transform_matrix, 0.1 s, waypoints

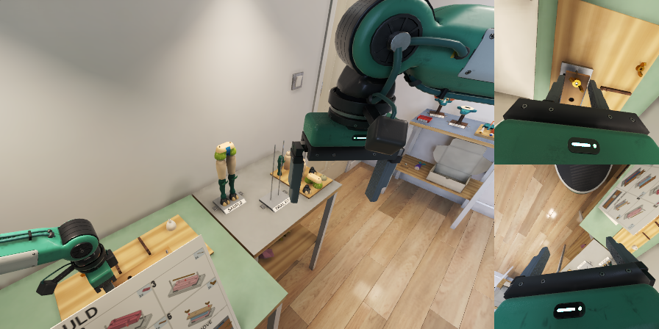R 400 -139 1247, 0 0 -100, 0 100 0, 110. L 480 374 837, -1 0 -100, 70 71 0, 46. Base. Camera 143 -1 1479, 82 -2 -57, -3 -100 0
right matrix: -1.000 0.001 -0.003 0.400 0.001 1.000 -0.001 -0.139 0.003 -0.001 -1.000 1.247; gripper: 0.110
left matrix: -0.714 0.700 -0.005 0.480 0.700 0.714 -0.002 0.374 0.002 -0.005 -1.000 0.837; gripper: 0.046
base: 0.000 0.000 0.000

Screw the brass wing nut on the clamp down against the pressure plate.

right matrix: -1.000 0.001 -0.002 0.400 0.001 1.000 0.000 -0.140 0.002 0.000 -1.000 1.247
left matrix: -0.993 0.118 -0.003 0.480 0.118 0.993 -0.005 0.373 0.002 -0.005 -1.000 0.838; gripper: 0.008
